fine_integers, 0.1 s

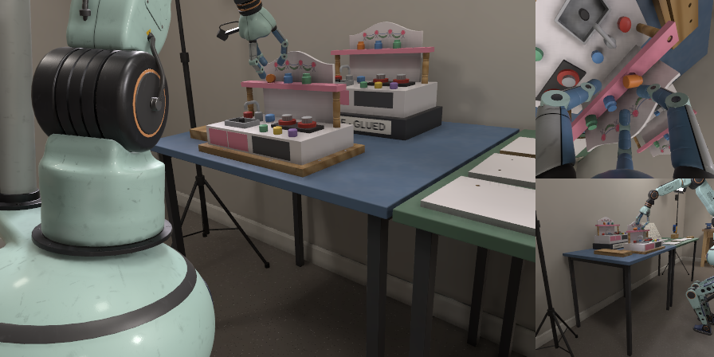R 549 320 992, 45 13 -88, 85 25 47, 51, tips 0 -45 147, 24 14 147, -24 14 147. Base. Camera -242 -501 1060, 64 70 -32, 72 -69 -7
54886,32040,99187,16702,22375,5503,5147,0,-4535,14706,2379,1430,14703,-2431,1407,14671,0,0,0

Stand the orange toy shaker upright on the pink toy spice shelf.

54861,33101,98416,15797,22743,6211,5184,0,-4537,14704,2411,1437,14712,-2486,1349,14725,12,18,0
